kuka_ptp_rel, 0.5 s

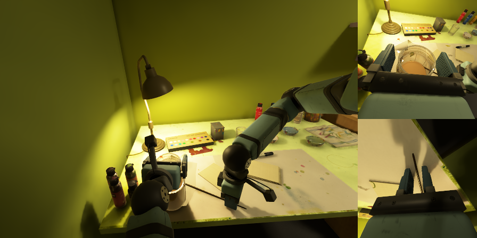R joints 15 70 -51 134 52 -81 71, 322 -347 13, 0 0 -100, 21 98 0, 22. L joints 40 -9 -60 81 58 -32 154, 519 -310 167, 17 -96 -21, -98 -17 0, 94. Torso joints 236. Camera 344 58 487, 31 -86 -41, -95 -31 -6

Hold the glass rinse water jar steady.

R: PTP_REL {A1 -0.03, A2 0.00, A3 -0.01, A4 0.03, A5 -0.12, A6 0.04, A7 0.07}
R: GRIP(10.4)
L: PTP_REL {A1 0.00, A2 -0.05, A3 -0.03, A4 -0.05, A5 -0.02, A6 0.01, A7 -0.01}
L: GRIP(81.5)
